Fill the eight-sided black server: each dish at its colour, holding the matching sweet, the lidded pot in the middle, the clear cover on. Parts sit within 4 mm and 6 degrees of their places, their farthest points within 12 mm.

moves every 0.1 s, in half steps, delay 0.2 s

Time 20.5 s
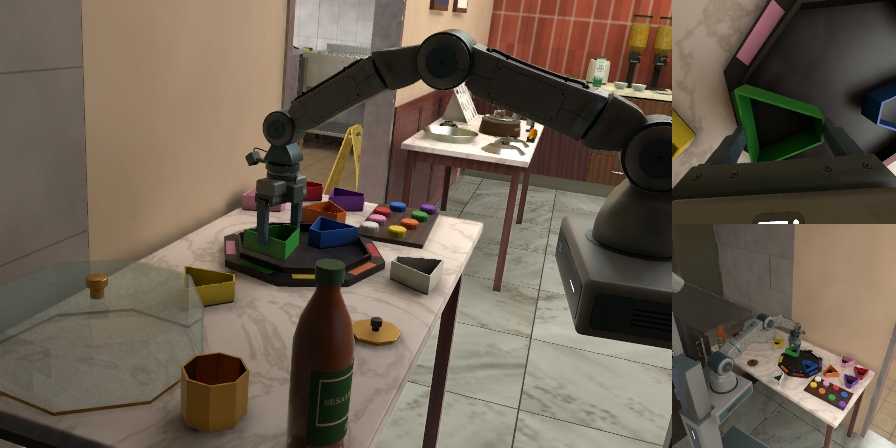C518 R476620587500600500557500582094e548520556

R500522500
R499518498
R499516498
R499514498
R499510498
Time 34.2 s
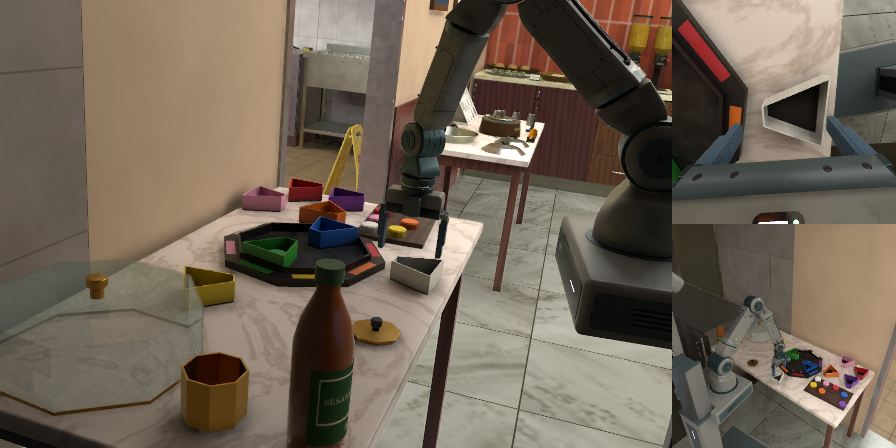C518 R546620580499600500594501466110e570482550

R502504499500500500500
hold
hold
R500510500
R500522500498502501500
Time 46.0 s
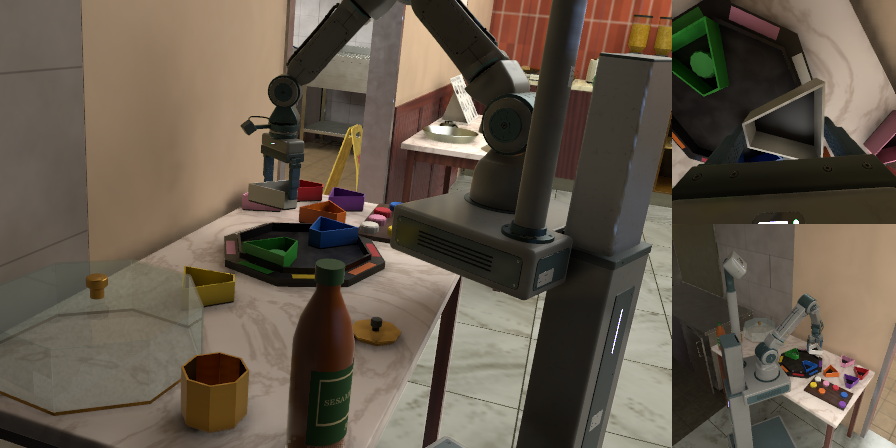C518 R473607626500600500438500578094e533485619

R495554472500470500500
R496542480500478500500
R497524488501488502500
R500510496
hold
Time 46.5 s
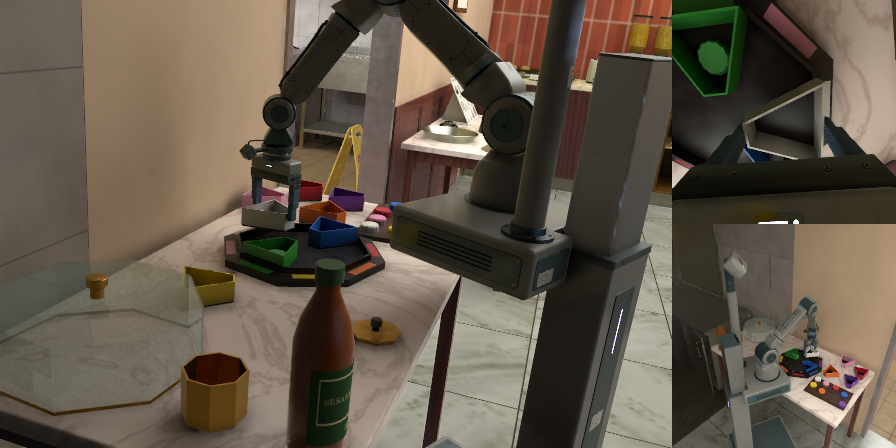C518 R471618618500600500419500558094e526491619

hold
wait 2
R499506498
R499512498
R499518498
R502520499
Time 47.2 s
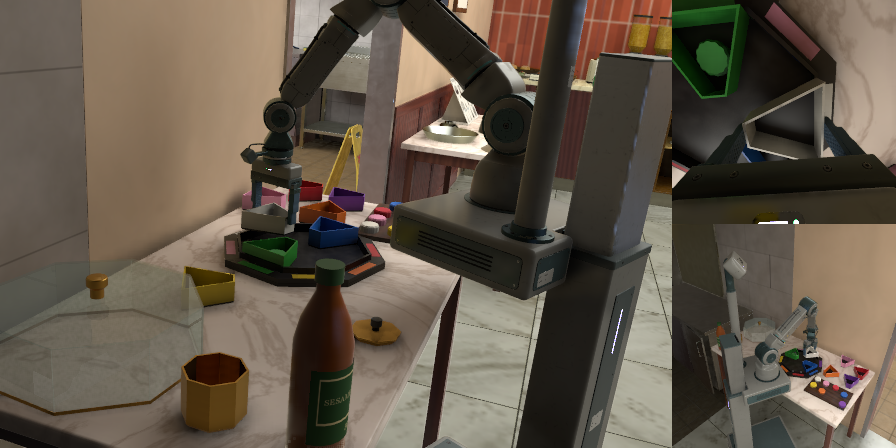C518 R471620618500600500418500558094e525492619

R502522499
R500520500
R499516503
R499514503
R500510500
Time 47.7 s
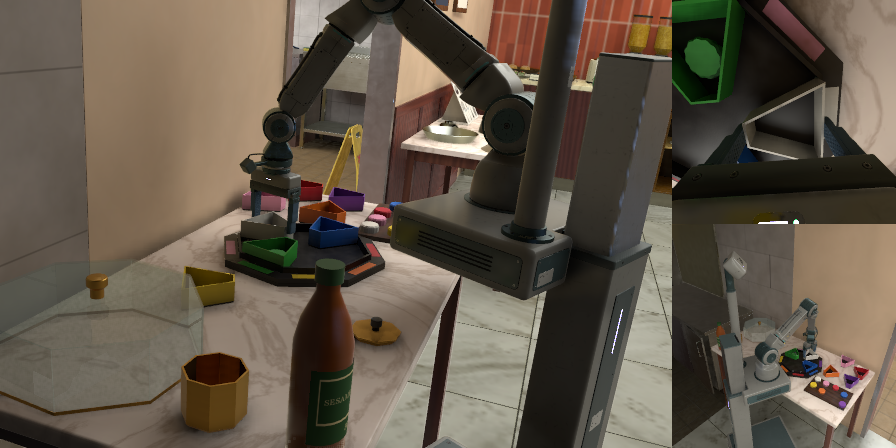C518 R470625618500600500418500558094e522495619

R500506500500500500513
R500502500
hold
hold
hold
R500500500
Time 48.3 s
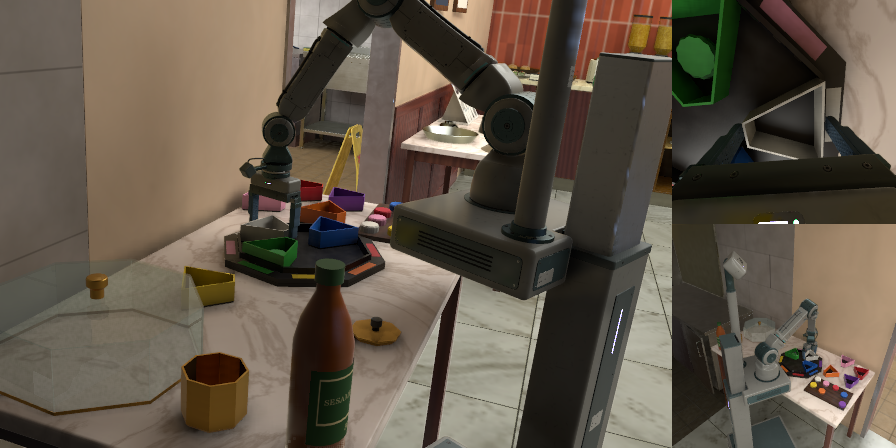C518 R470627618500600500418500558107e521497619

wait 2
R500488500
R500474500
R500460500
R501456502499500498500
R498470512499498498500
R496488528500496500503
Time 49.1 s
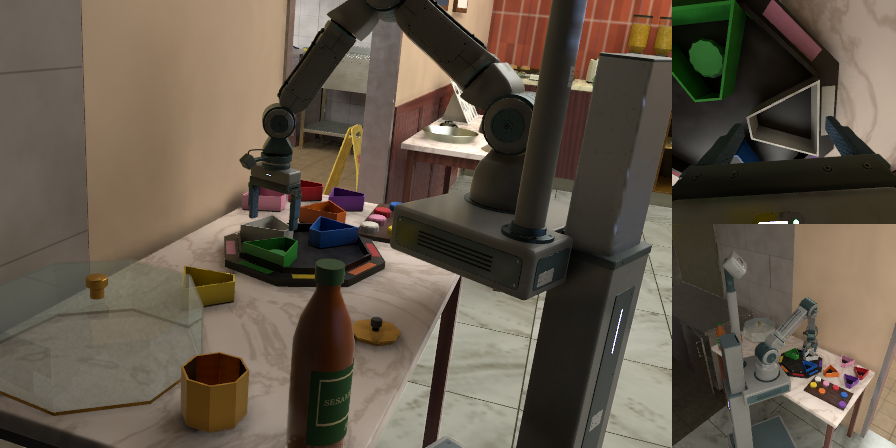C518 R470621618500600500418499558107e523494619

R493498555500492500500
R487500583500490500500
R485502599500488500500
R484500607500486500500
R485500608500486500500
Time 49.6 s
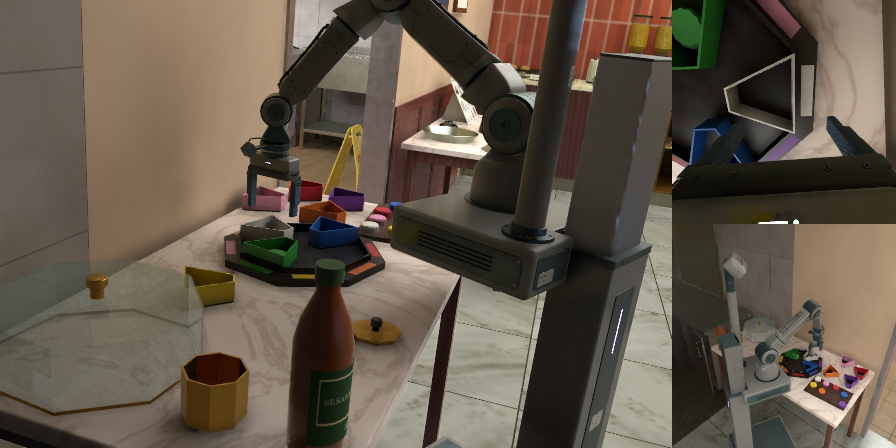C518 R468618632500600500415500553110e527495625

R484500611501488502500
R484502611501488502500
R483500609500486500500
R485500608500486500500
R485502608501486502500
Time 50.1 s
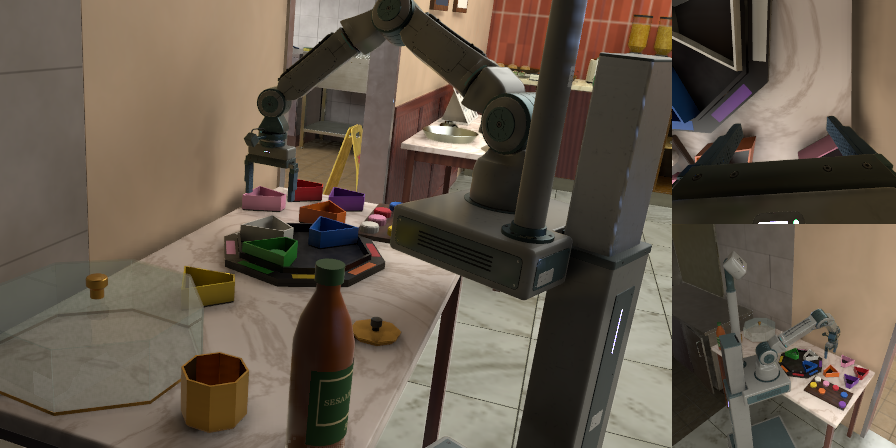C518 R464619661500600500409500541110e531506639

R486506601501488502500
R487512588500490500500
R492518560502494499500
R495520530503496501500
R498510512
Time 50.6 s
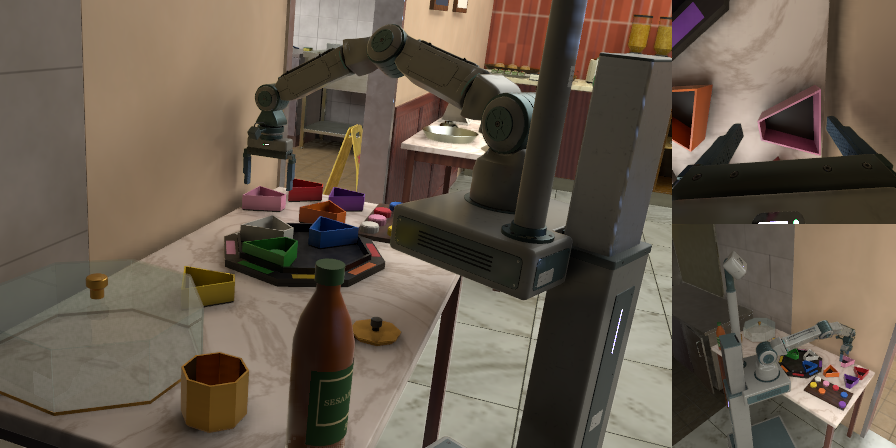C518 R461620687501600499405501531110e531524648

hold
hold
hold
R500510500
R500522500
R500532500
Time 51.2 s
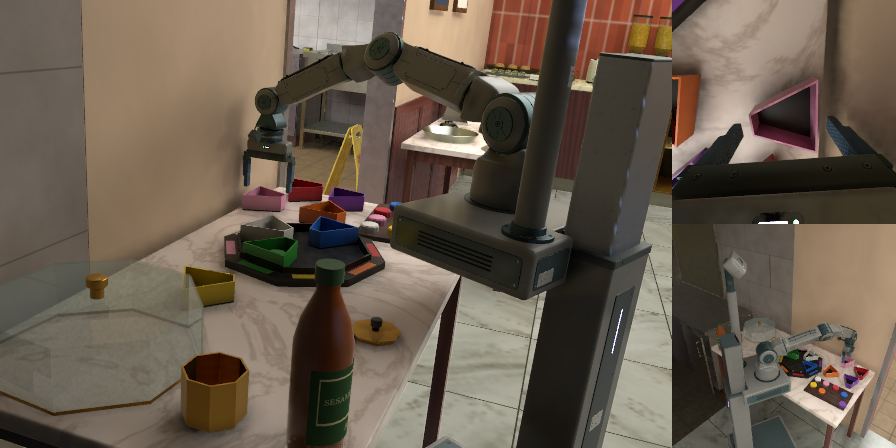C518 R461622690500600501404500529110e530529648

R500532500502500499500
R500522500
R497508499
hold
hold
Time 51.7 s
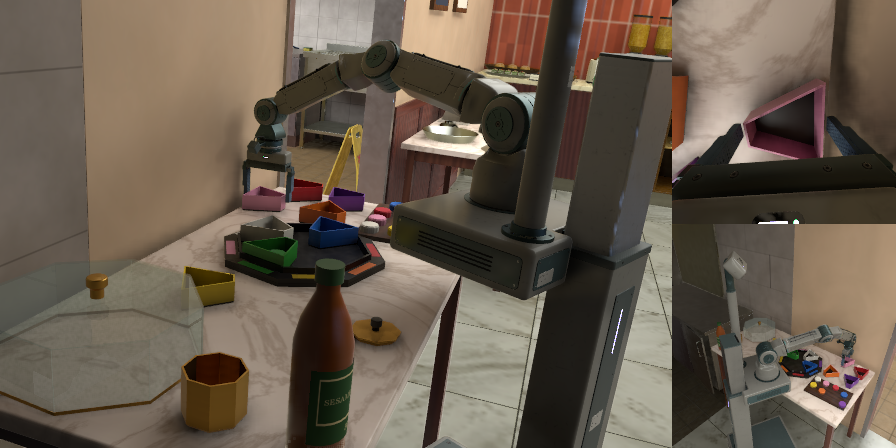C518 R460629690501600501404500529110e529534648

R500500500500500500483
hold
hold
hold
hold
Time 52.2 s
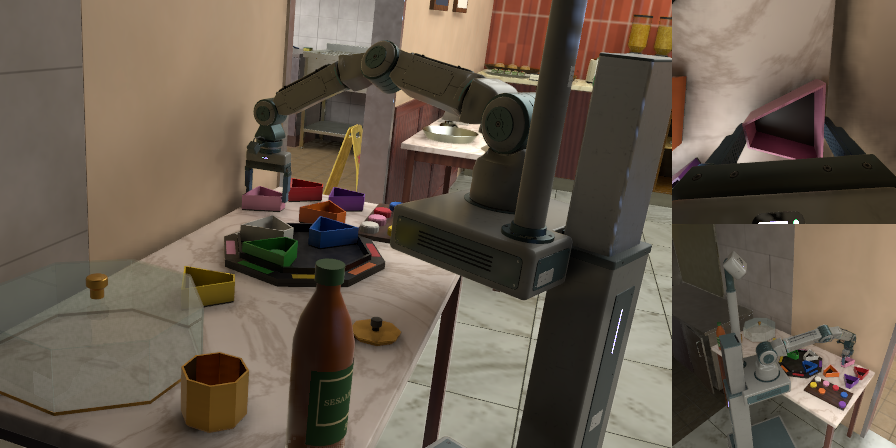C518 R460629690501600501404500529094e528534648

hold
R502490499498500501497
R501476497498500501508
R500450494498500501500
R502428484498498501500
R504424457498494501500
R507434430500490500500
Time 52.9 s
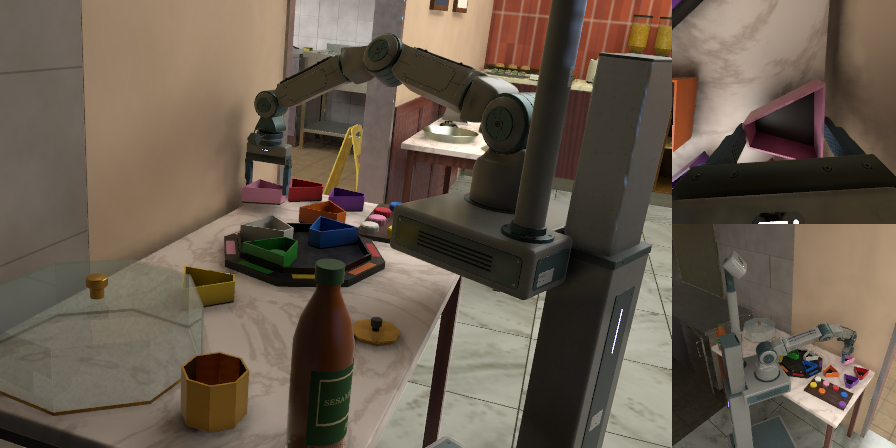C518 R460622689500600500404500529094e530530648

R506458406500486500500
R508480395500484500500
R509494392499482498500e507448475
R509498392499482498500
R509500392498484501500
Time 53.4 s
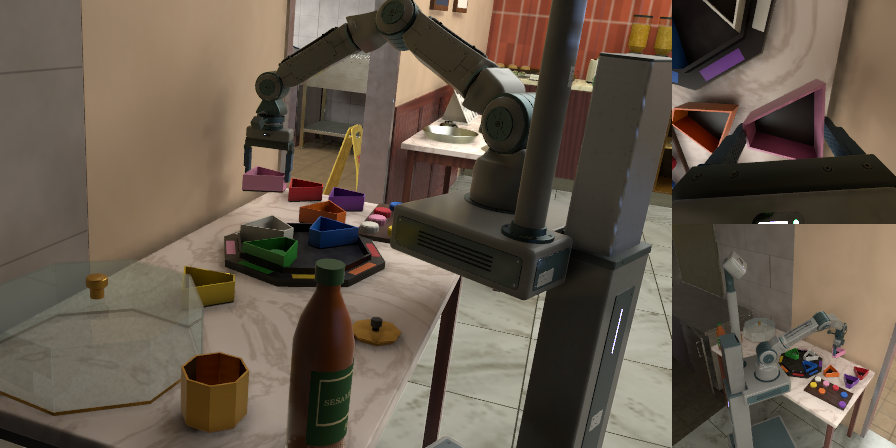C518 R462610667500600500402500518094e534509643

R509500392498484501500
R509498392500484500500
R509498392499482498500
R509498392499482498500
R509500392500484500500
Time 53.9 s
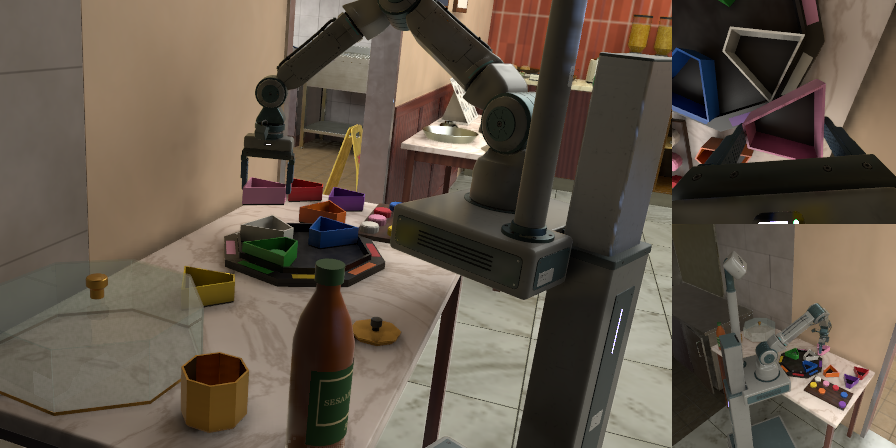C518 R464610638500600500400500503094e533498634

R509500392500484500500
R510500394498484501500
R509504407498486501500
R507510428500488500500
R505516455
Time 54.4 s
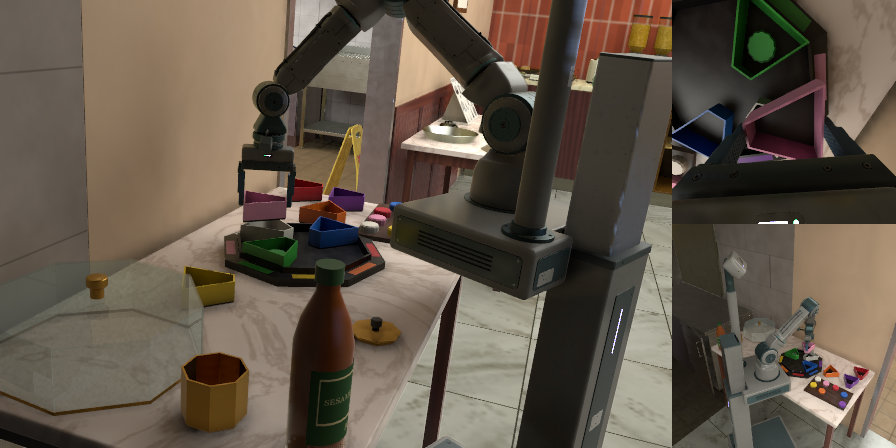C518 R466611609500600500401500487094e529491623

R502518480
R502512495
R500504500500498500500
hold
hold
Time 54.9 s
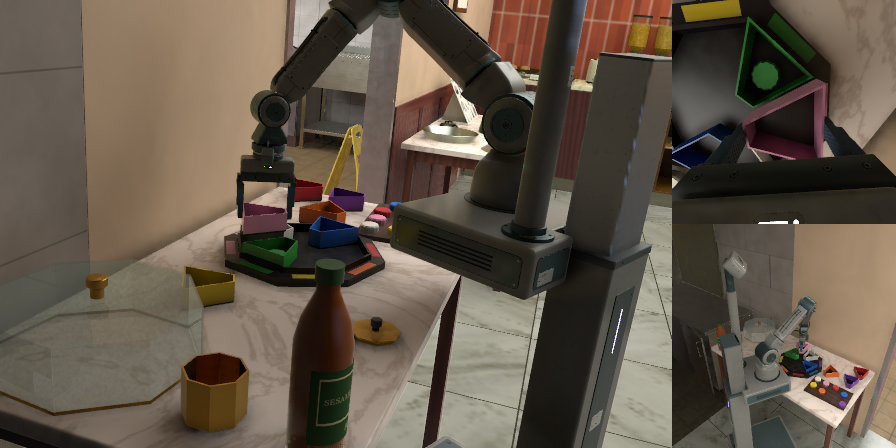C518 R467614601500600500401500483094e525491618

R498506501
R496512500
R496518500502500499500
R498520501
R503522501
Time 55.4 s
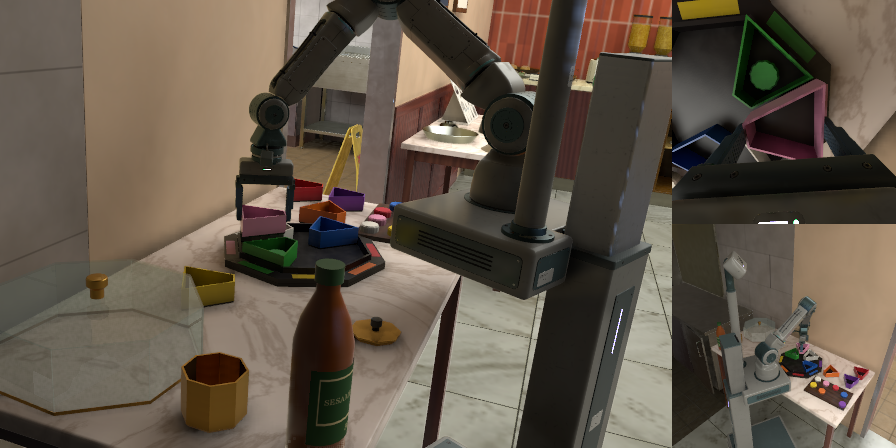C518 R466616601500600500402500483094e524492618

R505522502
R504522500
R502522499
R502520499
R501520502
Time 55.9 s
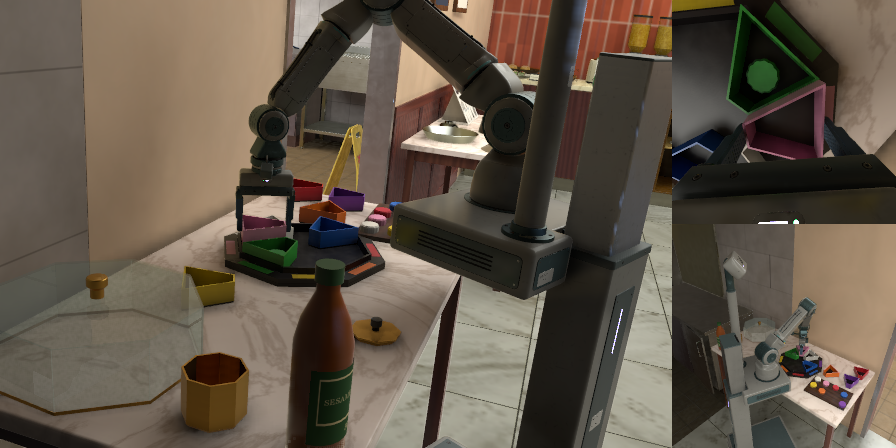C518 R467623601500600501402500482094e520496617

R500518500
R498516501
R498512501
R500508500501500502514
hold
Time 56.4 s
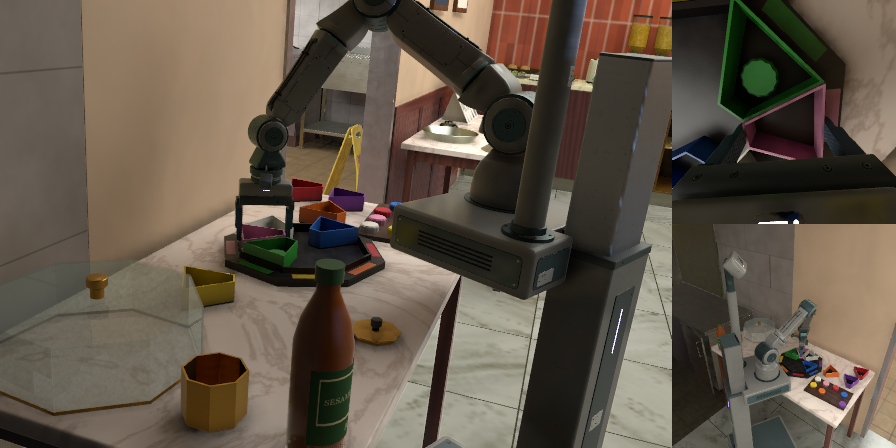C518 R467627601500600501402500482094e518499617

R502502499500500500500
hold
R500500500
hold
hold
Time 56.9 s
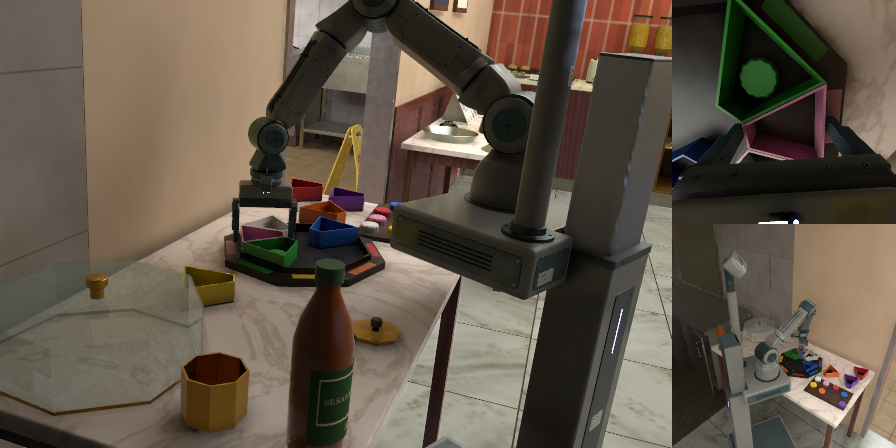C518 R467628601500600501402500482108e518500617

hold
R500488500
R500476500
R500460500497500499500
R503454501
R505466511
R511486521500502500500
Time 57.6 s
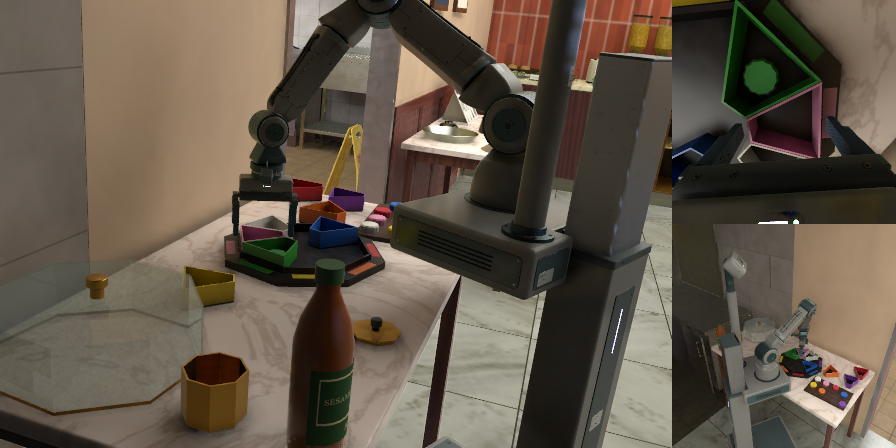C518 R467623601500600500402500482108e520497617

R522498547500504500500
R532500571500506500500
R540500590500508500500
R543500597500508500500
R546500598500508500500
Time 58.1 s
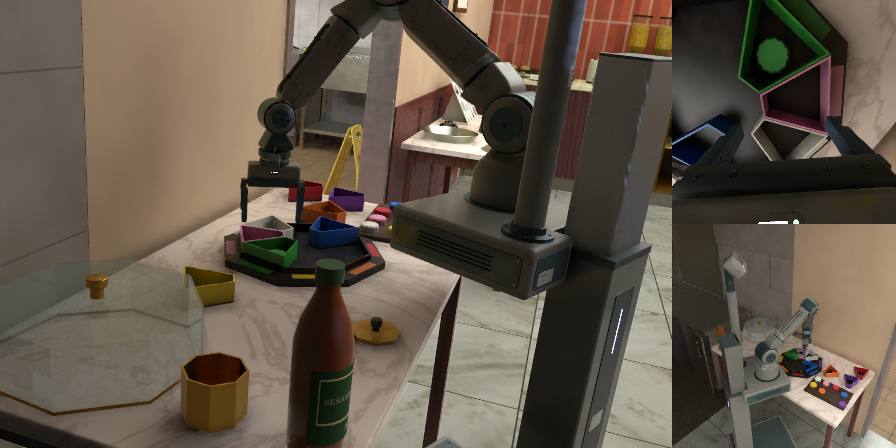C518 R471618610500600500401500485108e527493622

R546500598500508500500
R546500598500506500500
R544500599500506500500
R544500599500508500500
R546500598500508500500
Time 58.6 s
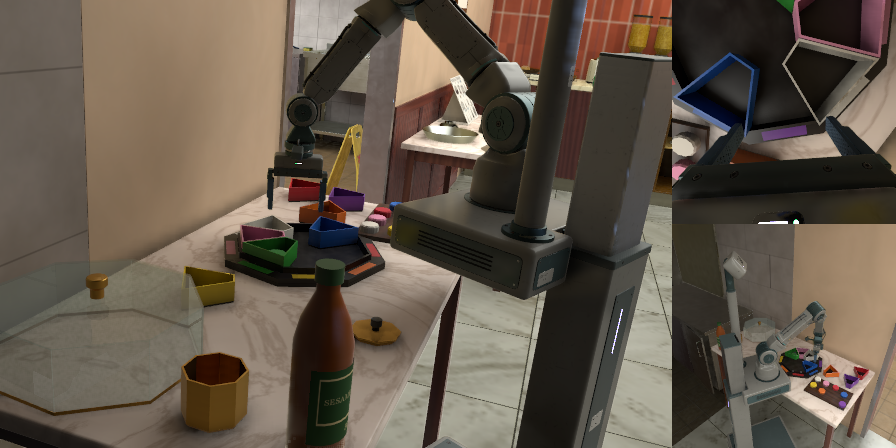C518 R483618636500600500400500492108e539492635

R546500598500508500500
R544500599500508500500
R544500601500508500500
R546500600500508500500
R546500598502508499500
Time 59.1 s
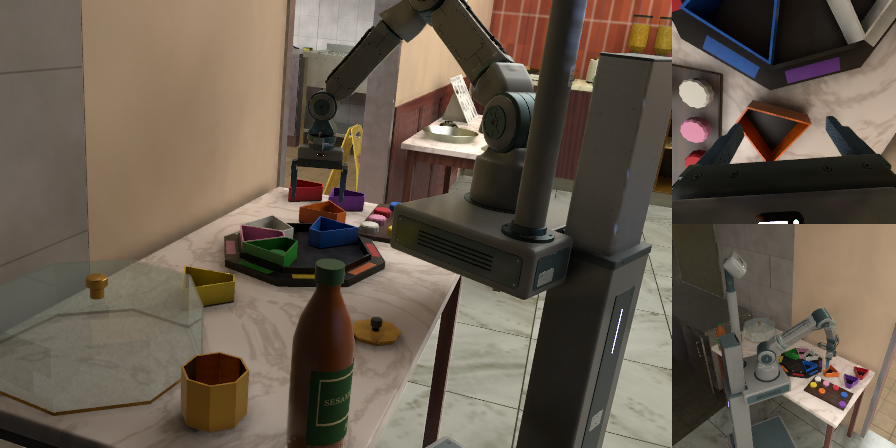C518 R496618663500600500400500499108e553495647

R544500599502508499500
R544502599500508500500
R543502597501508502500
R540506585501506502500
R532512567502506499500
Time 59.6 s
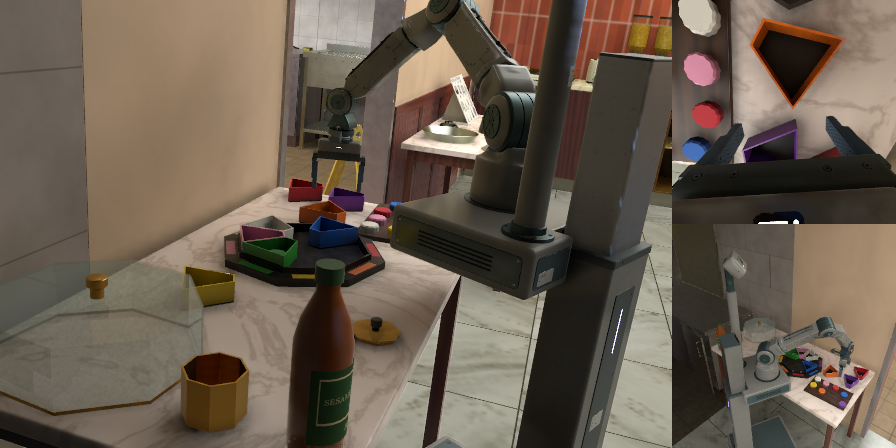C518 R508618689500600499400500507108e564502656

R517516541
R506518519
R502512506500500500500
hold
hold
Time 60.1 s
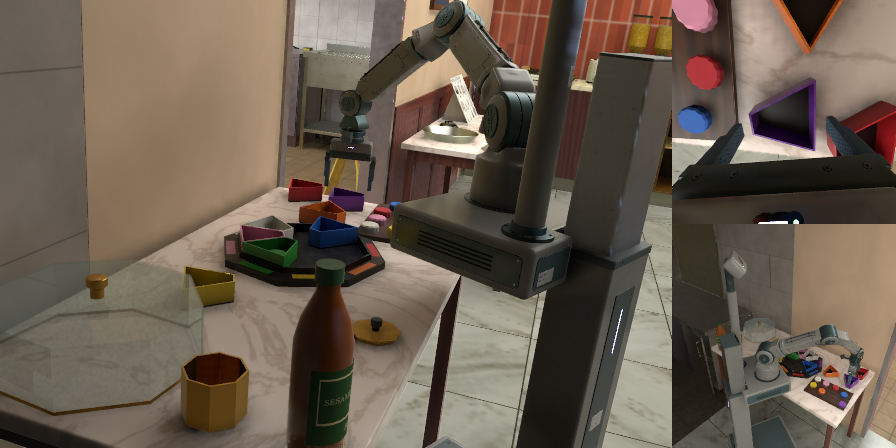C518 R515622705500600500401500511108e568509661

hold
hold
R499510498
R501522497502500499500
R502532499
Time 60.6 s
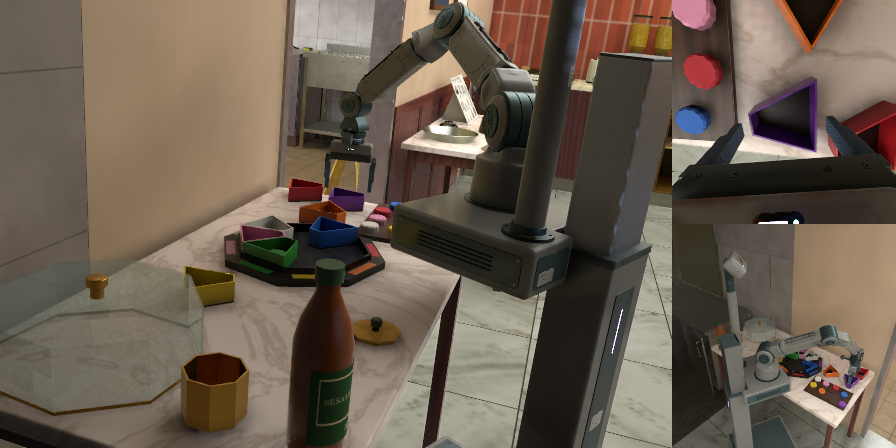C518 R515622705500600500401500511108e568510661

R500534500502500499500
R500524500
hold
hold
R500500500500500500485
